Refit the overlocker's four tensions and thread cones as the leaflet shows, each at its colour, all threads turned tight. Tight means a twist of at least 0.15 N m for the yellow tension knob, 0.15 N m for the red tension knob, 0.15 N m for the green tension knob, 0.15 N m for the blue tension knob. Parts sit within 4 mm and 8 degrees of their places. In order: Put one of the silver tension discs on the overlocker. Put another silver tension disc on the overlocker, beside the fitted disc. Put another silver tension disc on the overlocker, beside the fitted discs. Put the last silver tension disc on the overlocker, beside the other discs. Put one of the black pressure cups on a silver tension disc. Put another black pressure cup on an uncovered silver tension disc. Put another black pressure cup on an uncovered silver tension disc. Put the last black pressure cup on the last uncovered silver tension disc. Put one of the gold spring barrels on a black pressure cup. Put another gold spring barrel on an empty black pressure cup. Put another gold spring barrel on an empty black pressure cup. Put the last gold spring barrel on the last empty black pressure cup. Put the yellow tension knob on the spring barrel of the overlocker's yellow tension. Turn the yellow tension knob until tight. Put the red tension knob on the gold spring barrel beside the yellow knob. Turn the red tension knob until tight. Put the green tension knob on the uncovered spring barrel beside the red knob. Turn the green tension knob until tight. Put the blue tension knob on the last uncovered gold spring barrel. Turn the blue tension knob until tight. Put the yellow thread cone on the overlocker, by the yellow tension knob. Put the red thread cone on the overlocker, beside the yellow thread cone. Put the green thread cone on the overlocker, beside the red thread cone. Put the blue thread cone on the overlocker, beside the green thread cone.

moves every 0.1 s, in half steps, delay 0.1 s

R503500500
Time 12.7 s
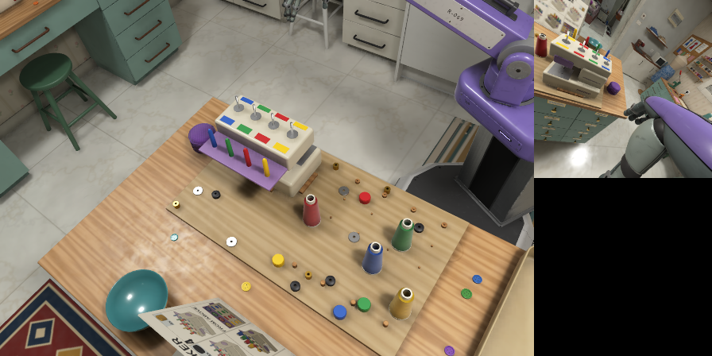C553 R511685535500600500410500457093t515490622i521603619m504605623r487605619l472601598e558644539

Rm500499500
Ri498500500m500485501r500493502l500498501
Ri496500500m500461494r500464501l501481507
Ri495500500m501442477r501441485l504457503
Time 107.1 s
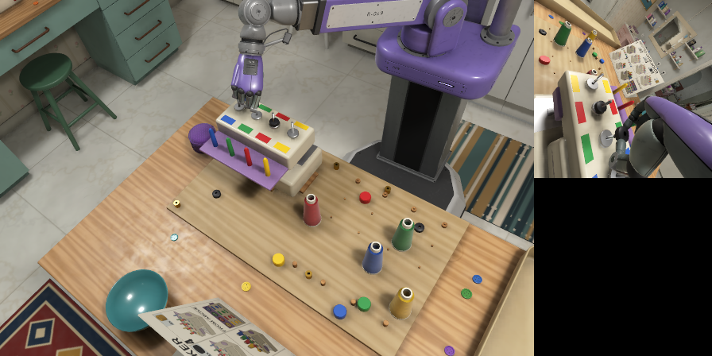C553 R470696454479598501496500400004t517530604i518566605m507533578r491530571l482531563e503651491

hold
R503514500500500497500
R503528500501500494500
R501536502
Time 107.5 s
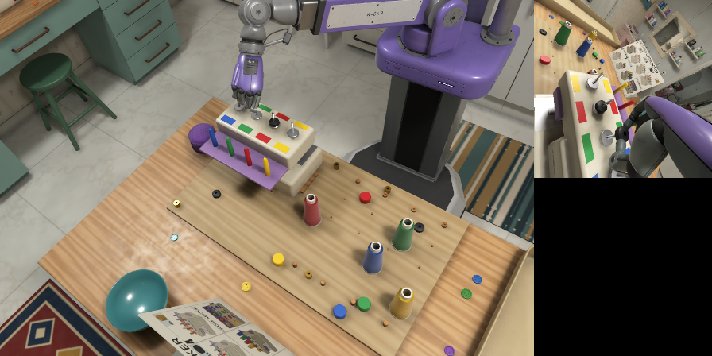C553 R470697455481598501496500400004t517530604i518566605m507533578r491530571l482531563e502653491

R501534502
R501526502
R503514500i500498499
R503506500500500500500t500501500i500499500r500500499l501500500
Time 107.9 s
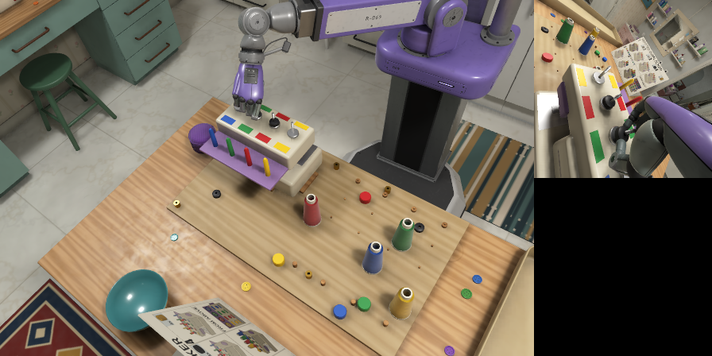C553 R470703455482598501496500400004t518530604i518566605m507533578r491530571l482531563e501657491

Rt500499500i500501500r500500499l500500499
Rr499500500l500500501
Rt500499500i500501500r499500500l500500501
Rt500498500i500502500r500500501l500500501
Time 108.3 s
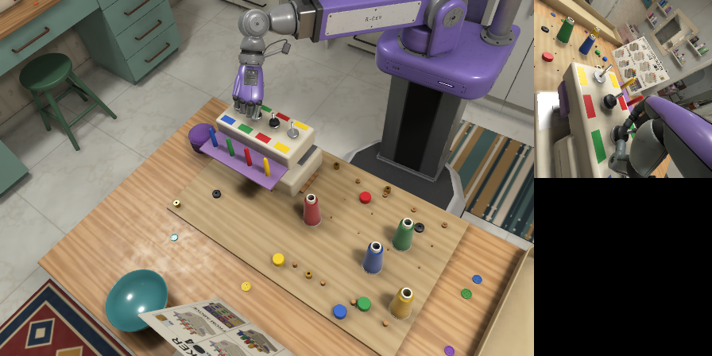C553 R470704454483598501496500400006t518529604i518567605m507533578r491530571l482530562e501657491

Rt500496501i500503500r501500500
Rt499495500i499504500
Rt499497500r500500499
hold
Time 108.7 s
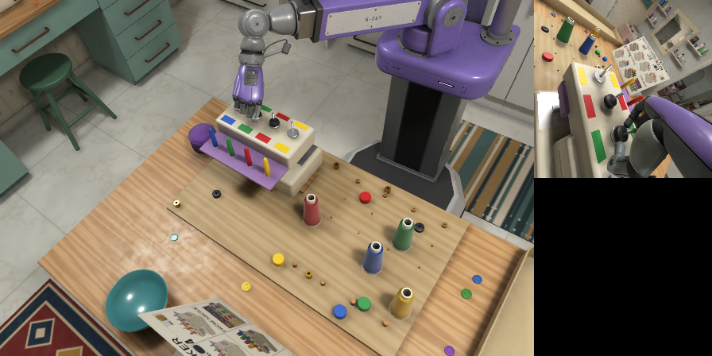C553 R470704454482598501496500400012t517525604i517570605m507533578r492530571l482530563e501657491

hold
hold
R504488502
R504474502t500498500i500502500m500500503r500500501l500500502
R504454499m500501504r500501503l501501502
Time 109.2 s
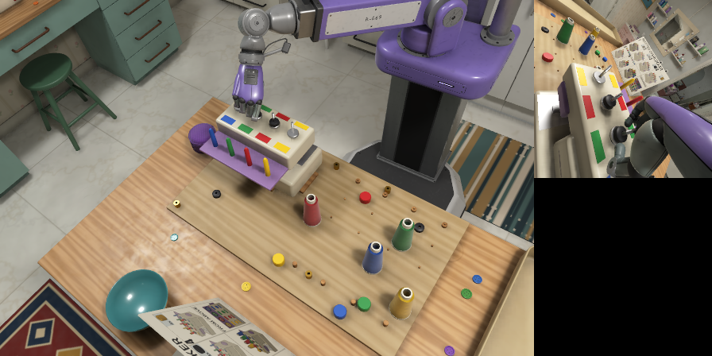C553 R470702455483598501496500400013t517524604i517571605m507534579r491530571l482530563e501655491

R505440494500504500500m500502505l501501502
R516436471500514500500m499502506r500501503l501501502
R531438444499524498500r500501503l500501502
R545448424499534498500r500501503l500501502
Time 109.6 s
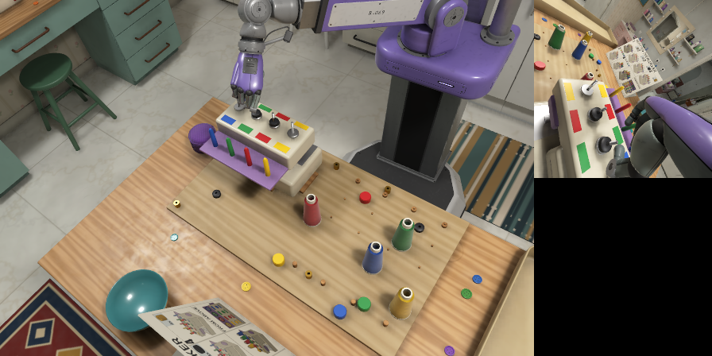C553 R473690449483599503487500401017t517523604i517573605m506535586r492531575l482531566e505646485

R551456415498540497500m500501501l500501502
R554466412498542497500r500500502l500501504
R557472415498540497500
R559478419498540497500l500500503
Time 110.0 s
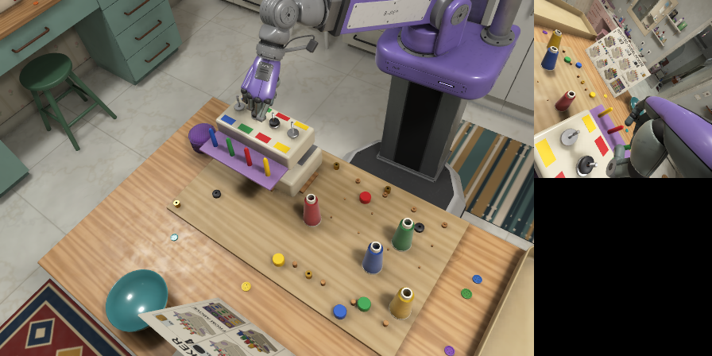C553 R483682432487599506460500408017t517523604i517573605m506536586r492531578l482532569e518640470

R561482422498542497500
R562488426496542498500
R564492432496540498500
R569498439496540498500
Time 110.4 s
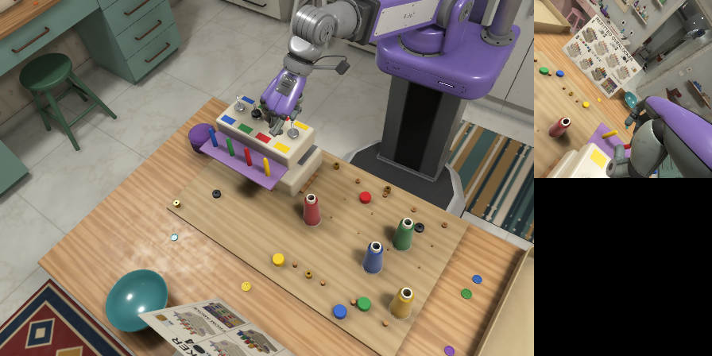C553 R495680416491599508436500423017t517523604i517573605m506536586r492531578l482532570e532638454

R574502445498542497500
R577510450498542497500
R579516456496542498500
R581524462496540498500
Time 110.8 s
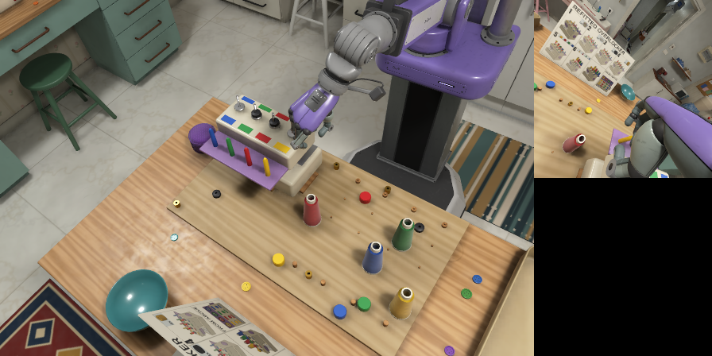C553 R508681407494599509419500442017t517523604i517573605m506536586r492531578l482532570e544638444

R586532465496540498500
R590542470496542498500
R594550472495542496500
R595558477495540496500
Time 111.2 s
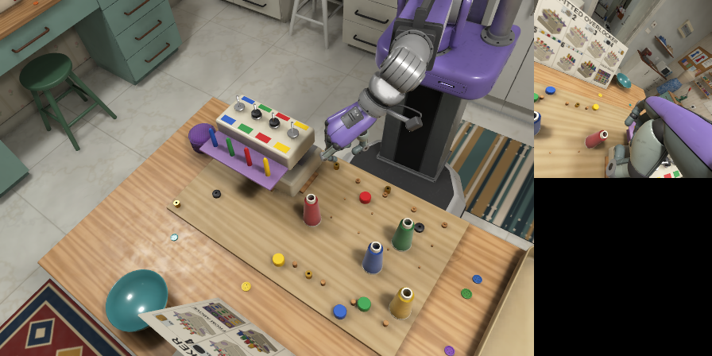C553 R528690399497600506404499471017t517523604i517573605m506536586r492531578l482532570e564646431

R594564479496540498500
R593568481496540498500
R591572482496538498500
R588578484496536498500
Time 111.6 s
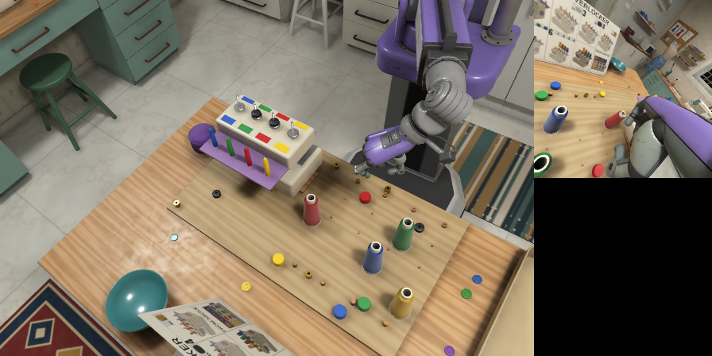C553 R547703394499600504400499498017t517523604i517573605m506536586r492531578l482532570e580657422

R585580487496534498500
R582584486496532498500
R576588488497530500500
R569594489499528498500
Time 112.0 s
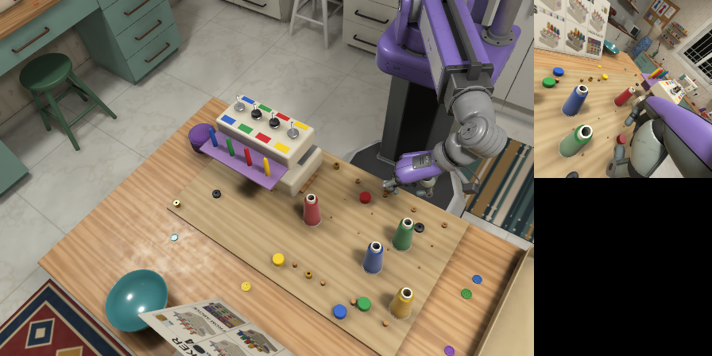C553 R561718391499600501402499518017t517523604i517573605m506536586r492531578l482532570e590667417

R558594491499522498500
R542586496499516498500
R526576498499510498500
R513556500
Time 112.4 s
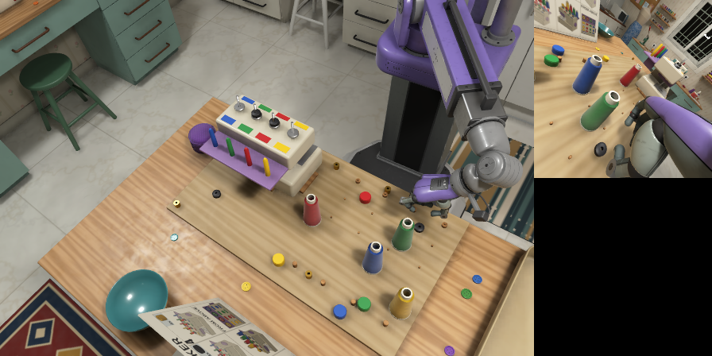C553 R572738389499600501406499533017t517523604i517573605m506536586r492531578l482532570e600685409

R504538502499502498500
R500522503
R497512502
hold
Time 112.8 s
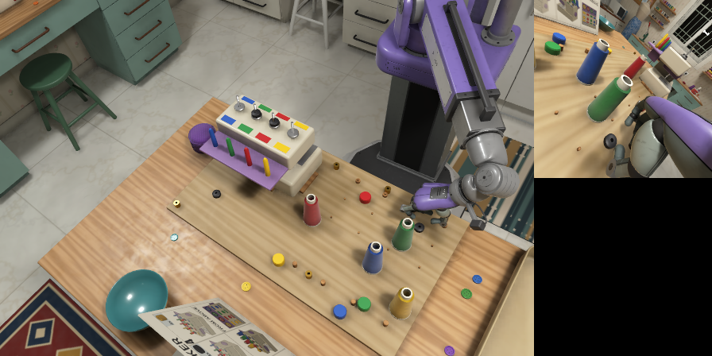C553 R573744389500600500406500534017t517523604i517573605m506536586r492531578l482532570e600690409

R500500503
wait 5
R498498504
hold
hold
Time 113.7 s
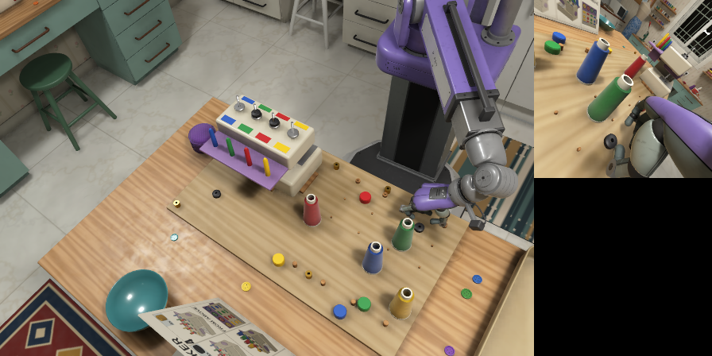C553 R572744389500600500406500534017t517523604i517573605m506536586r492531578l482532570e600689409

hold
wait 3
R501518502
R501536502
R500544503
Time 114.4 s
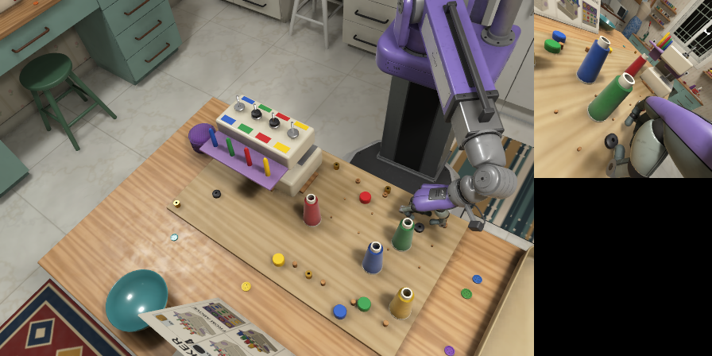C553 R572748389500600500406500534017t517523604i517573605m506536586r492531578l482532570e600692409

R500538503
R500530503
R500518503
R500510503
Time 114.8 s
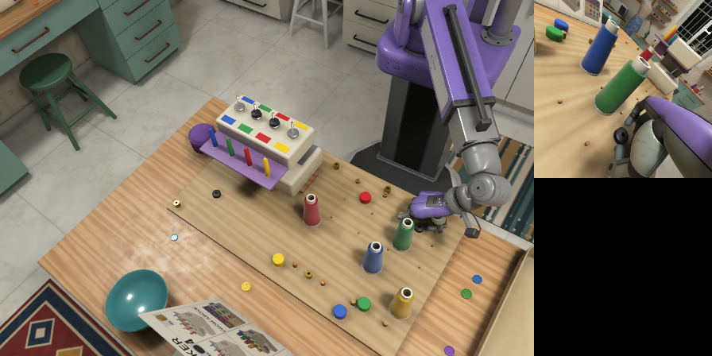C553 R572754389500600500406500534017t517523604i517573605m506536586r492531578l482532570e600698409

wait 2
Rt500502500i500499500
Rt500505500i500495500
hold
R501502502t501504500
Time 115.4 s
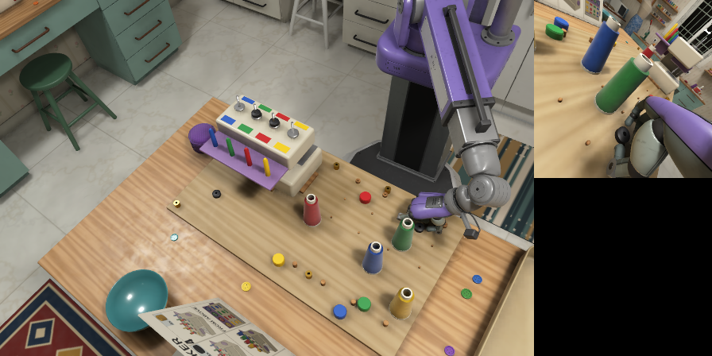C553 R572754389500600500406500534014t517525604i517571605m506536586r492531578l482532570e600698409

Ri501495500
hold
Rt500502500
Rt500502500i501495500
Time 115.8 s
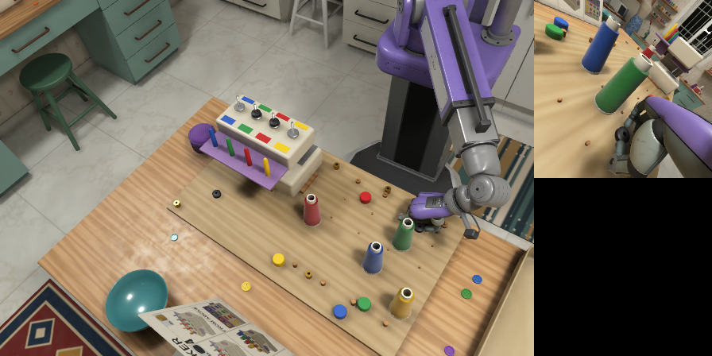C553 R572754389500600500406500534008t518528604i518567605m506536586r492531578l482532570e600698409

Rt500503500
Rt500503500i500495500
Rt500500499i500498499r500500499
Rt500502498i500496498m500499496r500499496l501500497
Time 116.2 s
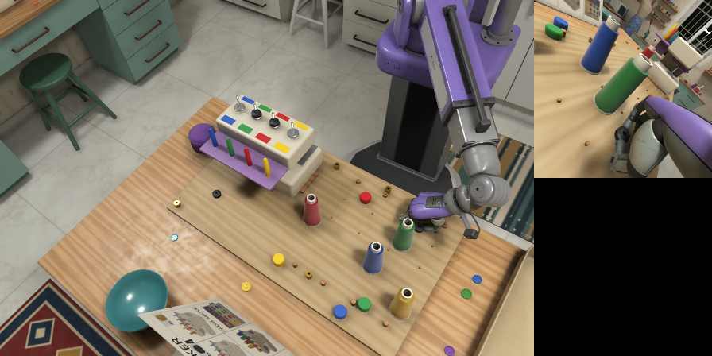C553 R572754389500600500406500534006t517530605i518565605m506536586r492531578l482532570e600698409

Rt500503497m500498496l502499496
Rt501505498i501495498m500498496r500499496
Rm500498496r500499496l501499496
Rt500504499i501495498m500498496r500499496l501499496
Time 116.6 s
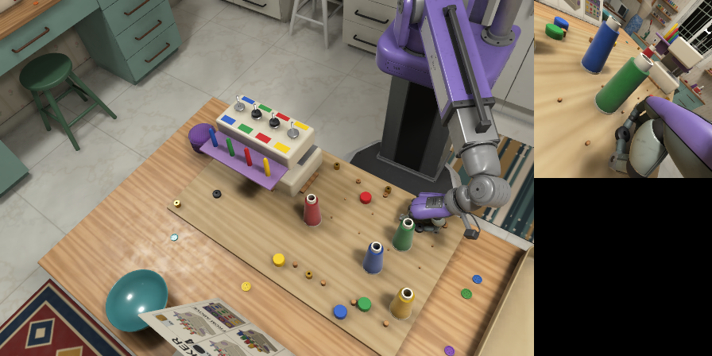C553 R572754389500600500406500534004t518530604i518565604m506534582r492530575l483531566e600698409

Rm500499496r500499496
Rm500499496r500499496l501500496
Rm500499496r500499496l501500497
Rm500499496r500499496l501500497
Rt500504498m500499496r500499496l500500497
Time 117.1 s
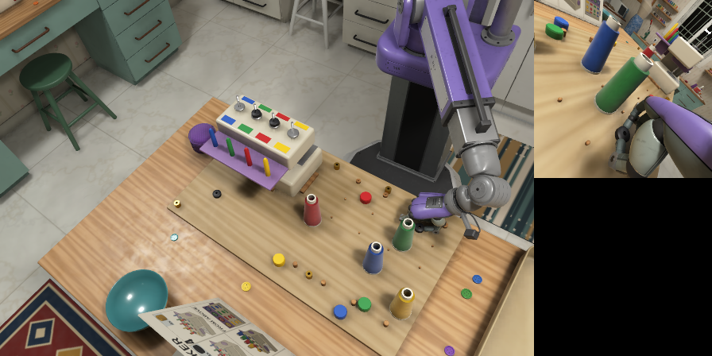C553 R572754389500600500406500534003t518530604i518564604m506533577r492529570l484530561e600698409

R500492503m501499496r500499496
R500480503
R497460502m500500497r500500497l500501499
R492442503500498500500
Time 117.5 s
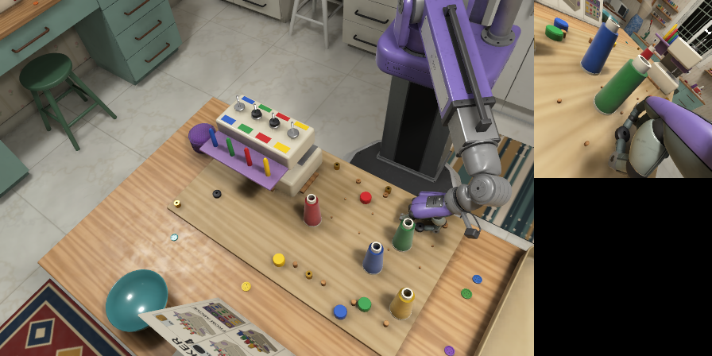C553 R572752389500600500406500534003t518530604i518564604m507531572r492528566l483530557e600695409

R478424507500496500500
R463412510500494500500
R444408515500490500500m500501499r500501498
R429410518498486501500
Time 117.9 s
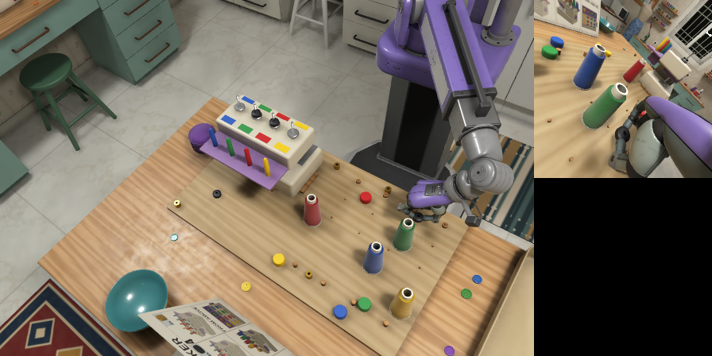C553 R569739390500600500405500532003t518530604i518565604m507532571r492528565l483531556e597685411

R418416521498484501500
R412420523500484500500
R406428525501484502500
R402434526500482503500
